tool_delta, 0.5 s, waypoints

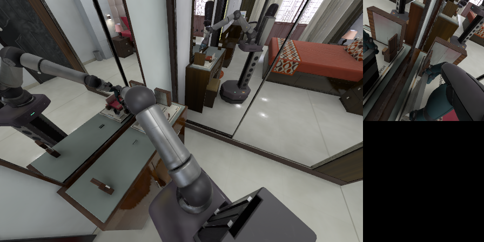R -319 611 709, -24 96 11, 48 2 88, 76, tips 15 1 125, 23 100 126, 6 84 125, -10 43 56, -22 42 50. Base. Head -38 48. Camera 775, 0 75 66, 100 0 0

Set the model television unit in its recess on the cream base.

R501502499500500500520t500487499i500505499m500523500r500499504l500499503 B500500500 E500500
